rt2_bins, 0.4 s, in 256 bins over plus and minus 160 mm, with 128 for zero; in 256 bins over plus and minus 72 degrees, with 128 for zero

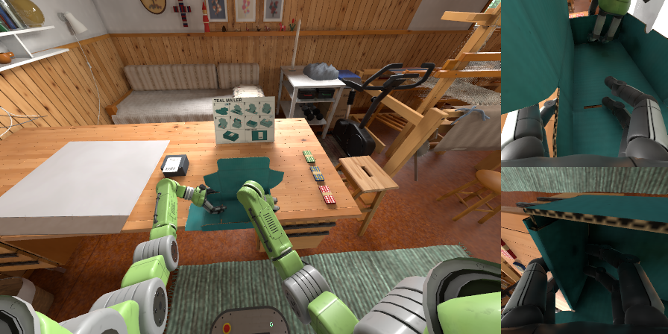R 523 -124 879, 29 -37 -88, 1 92 -39, 5, tips 19 -13 145, 18 8 141, -18 4 141, -18 -17 146. L 572 93 889, -2 -89 -45, -99 8 -12, 57, tips 18 37 147, 18 -36 146, -18 -37 147, -18 37 146. Base. Head -4 45. Camera 108 -6 1576, 71 -5 -70, -7 -100 0

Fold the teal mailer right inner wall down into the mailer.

0 129 129 137 142 128 128 237 128 119 130 128 133 129 128 133 129 128 112 133 128 128 128 128 128 128 174 128 128 128 128 127 128 128 128 128 128 128 128 128 128 128 128 128
